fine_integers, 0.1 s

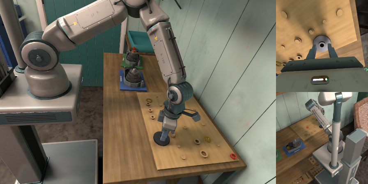R 527 -204 829, 0 0 -100, -41 -91 0, 39. Base. Camera 262 -574 1341, 24 77 -59, 97 -19 15
52701,-20391,82926,-30691,6658,1,3928,0,0,0

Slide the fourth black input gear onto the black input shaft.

52644,-20350,82168,-30694,6652,-7,3928,14,2,-3
